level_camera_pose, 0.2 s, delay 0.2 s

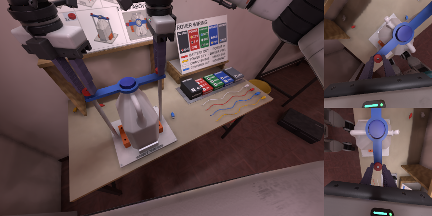R -9 259 391, 0 100 1, -28 -1 96, 31. L -233 258 281, 0 100 1, 99 1 -16, 31. Base. Head -11 52. Camera 614, 0 78 62, 100 0 0
R498565348500600501472499596031 L442564320500600501599501484031 B500500500 E500500

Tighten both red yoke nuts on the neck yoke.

R498568348500600500495500600021 L442567320500600500593500462021
